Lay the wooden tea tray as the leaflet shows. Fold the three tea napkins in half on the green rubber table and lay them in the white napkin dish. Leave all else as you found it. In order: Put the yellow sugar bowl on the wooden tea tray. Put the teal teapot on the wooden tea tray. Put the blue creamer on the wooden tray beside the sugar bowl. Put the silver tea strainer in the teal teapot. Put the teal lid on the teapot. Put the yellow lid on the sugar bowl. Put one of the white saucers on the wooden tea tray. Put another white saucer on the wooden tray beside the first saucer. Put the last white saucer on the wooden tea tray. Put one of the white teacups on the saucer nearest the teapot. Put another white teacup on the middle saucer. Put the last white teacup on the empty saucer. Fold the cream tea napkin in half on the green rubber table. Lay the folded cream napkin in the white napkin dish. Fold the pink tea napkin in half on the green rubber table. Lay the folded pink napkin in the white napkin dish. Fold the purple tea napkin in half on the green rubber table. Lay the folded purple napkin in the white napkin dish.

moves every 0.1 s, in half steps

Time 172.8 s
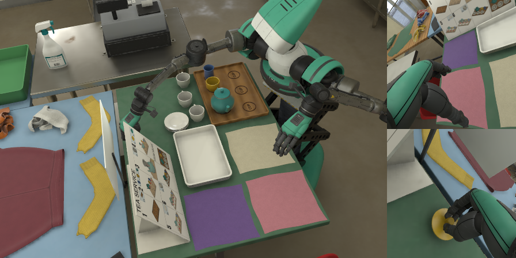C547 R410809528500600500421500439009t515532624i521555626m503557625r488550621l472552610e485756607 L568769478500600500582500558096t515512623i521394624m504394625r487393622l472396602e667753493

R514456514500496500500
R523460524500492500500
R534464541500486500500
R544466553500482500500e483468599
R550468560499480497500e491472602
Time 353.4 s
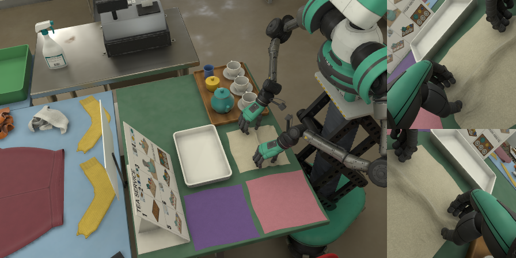C547 R542817540498600499412498453034t515522625i521571625m504571625r487572622l472574609e583752635 L554818495500600500600500497038t515482624i521429625m504429625r488428622l473426609e640761435

Lt500501500m500499500
Lt500500501
Rt500497500
Lt500499500
Lt500499500
L500502498t500499500
L500498500t500498500
L498496500
L492496498t500498500
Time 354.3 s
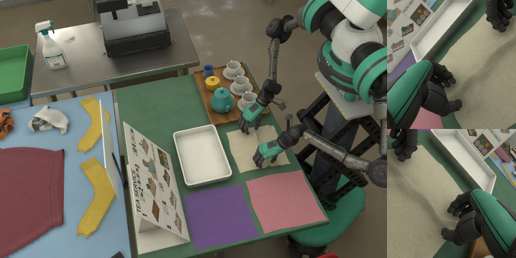C547 R542817540498600499412498453034t515522624i521571625m504571625r487572622l472574609e583752635 L554818495500600500600500497035t515479625i521429625m504429625r488428622l473426609e640761435

L490496498
L488498497
L490500498
L494504499
L496504499
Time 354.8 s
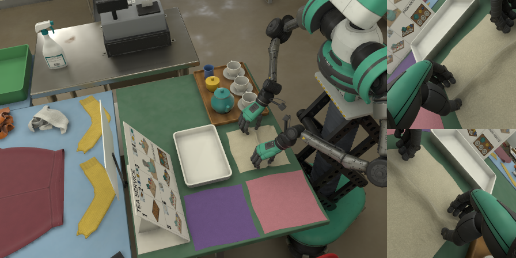C547 R542817540498600499412498453034t515522624i521571625m504571625r487572622l472574609e583752635 L552818495500600500600500497034t515478625i521429625m504429625r488428622l473426609e639761435

hold
L500502500
Lt500499499
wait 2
R500504500t499497501 L500504500
R500506500 L500506500
hold
R500508502t500497501
L500508500
Rt501497501
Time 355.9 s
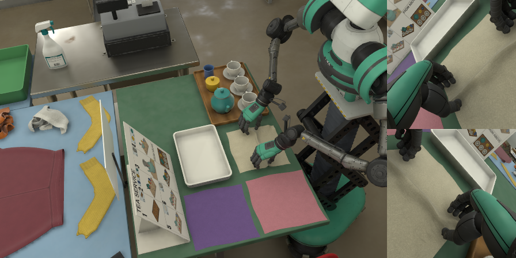C547 R542817540498600499412498453033t514522625i521571625m504571625r487572622l472574609e583752634 L552819495500600500600500497035t515479624i521429625m504429625r488428622l473426609e639761435

hold
Lt500498501
Li500499501
Rt501497500
Lt501498500
R500508502 Lt501498500
Rt501504500i500496500m500496500r500496500l500496500 Lt501494500i500506500m500503501r500504500l500503500
R498506500i500495500m500495500r500495500l500495500 L496508499i500507500m500505501r500505500l500504500
R494506499500500500500m500495500r500495500 L494508499t501493500i500508500m500505500
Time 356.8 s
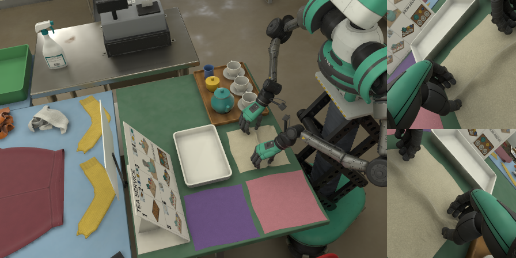C547 R543817540498600499412498453029t514523625i521567625m504567625r487568622l472570609e583752634 L551818495500600500600500497032t514479625i521432626m504432626r488432622l473429609e638761435

R490508498t501505500i500495500m500495500r500495500l500494500 L492508498t501491499i500509499m500506499r500505500l500505500
R490506498t501501500i500495500m500495500r500495500l500494500 L492506498t501493499i500508499m500506499r500505500l500505500
R489506495i500495500m500495500r500495500l501494500 L490506498t501494499i500507499m500505500r500505500l500505500
R489506495i500495500m500495500r500495500l501494500 L488506497i500506500m500505500r500505500l500506500
R488506497500500500500i500495500m500495500r500495500l500494500 L488506497i500505500m500505500r500505500l500506500
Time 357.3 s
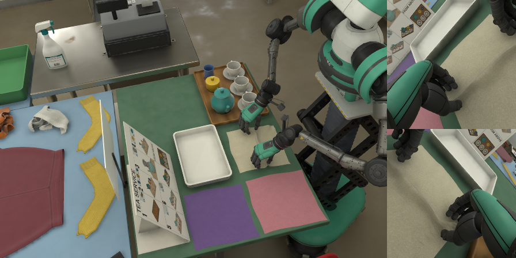C547 R541817540499600500412499453027t514519625i521561625m504561625r487562622l473563610e582753633 L550818495500600500600500497024t514480625i521443625m504439625r488438622l473436610e637762436

R488506497i500495500m500495500r500495500l500494500 L490506500i500505500m500505500r500505500l500506500
R489504495i500495500m500495500r500495500l500494500 L490506500i500506500m500505500r500505500l500506500
R489504495i500495500m500495500r500495500l500494500 L488506499i500505500m500505500r500505500l500506500
R489504495i500494500m500495500r500495500l500494500 L488506497i500506499m500505500r500505500l500506500
R491506496i500494500m500495500r500494500l500494500 L490506498m500505500r500505500l500506500
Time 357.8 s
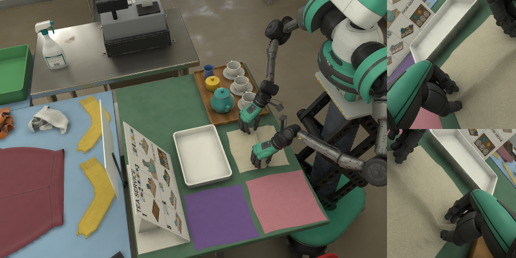C547 R540817539500600500412500453021t515517625i521553626m504553625r487554622l472553610e581753632 L549818495500600500600500497018t514482625i521450625m504447625r488445622l472445610e636762437

R492506498i500494499m500495500r500494500 Li500503499m500505500r500505500l500506500
Rm500494500r500494500 Lm500505500r500505500
Rt501514498i500497499m500498499 Lt501484498i500503499m500501499r500505500
Rt501520496i500494498m500497498 Lt501479496i499506498m500502498
Rt502525494i499491496m501496497 Lt502474493i499509496m501503497
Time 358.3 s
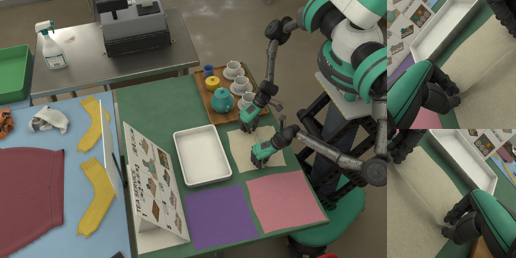C547 R539817539499600500412499453003t515528624i521544624m504548624r487547622l472549610e581753632 L548819495500600500600500497001t515469624i521455624m504452624r488453622l472451610e636762437

Lt502479494m501504498
Ri499494497m500496499
Rm500497499
Rt501516495 Lt502483495m500504499
Rt501517495m500497499
hold
R496498499 L498498500t502482495
R496494499 L498494500
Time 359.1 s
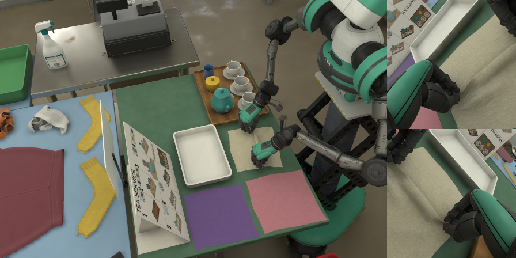C547 R539817539499600500412499453000t515533624i520547624m504545624r487546622l472549610e581753632 L548818495500600500600500497000t515467624i522455624m505453625r488453622l472451610e636762437

R496490499t502516495i500491496 L498490500m500504498
R500486500 L500488500m500505498
R502486500m501497498 L500486500t501482494
R500486500 L500486500
R498488500 L500488500
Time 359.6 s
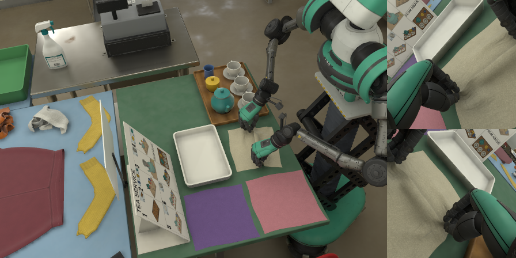C547 R539814539499600500412499453000t515534623i523546624m504546624r487546622l472549610e581752633 L548815495500600500600500497000t515465624i522453624m504454625r488453622l472451610e636762436

R498488500 L500488500
R500488500 L500488500
R500486500 L502488500
R500486500 L502488500
R500488500 L500488500
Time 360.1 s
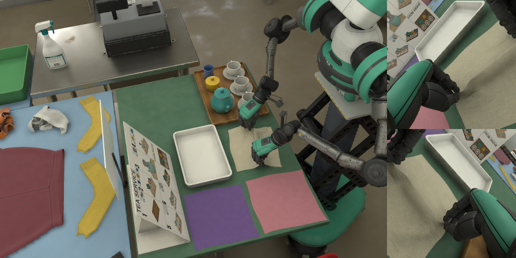C547 R539811539499600500412499453000t515534623i523546624m504546624r487546622l472549610e580751633 L548812495500600500600500497000t515465624i522453624m504454625r488453622l472451610e635761435

R500488500 L500488500
R500490500 L500488500
R500494500
hold
hold
hold
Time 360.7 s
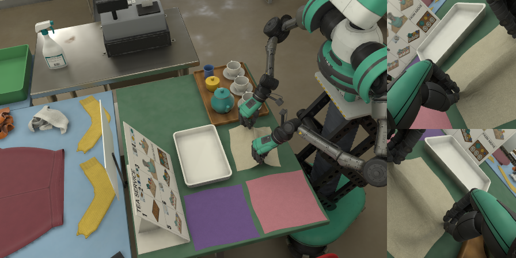C547 R539809539499600500412499453000t515534623i523546624m504546624r487546622l472549610e580751634 L548810495500600500600500497000t515465624i522453624m504454625r488453622l472451610e635761435

R500494500 L500494500
R500488500 L500488500
R500480500 L500480500
R498476500 L502476500
R498474500 L502474500
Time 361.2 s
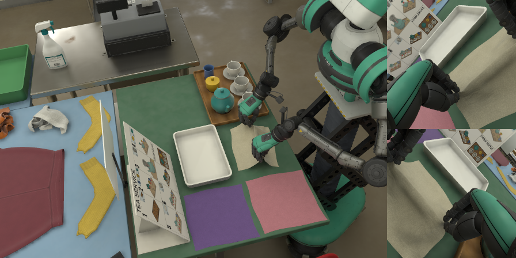C547 R539805538499600500412499453000t515534623i523546624m504546624r487546622l472549610e579750634 L548806495500600500600500497000t515465624i522453624m504454625r488453622l472451610e635760435

R498472500 L502474498
R498472502 L502474500
R498472500 L500474500
R500474500 L500472500
R498474500 L502472500
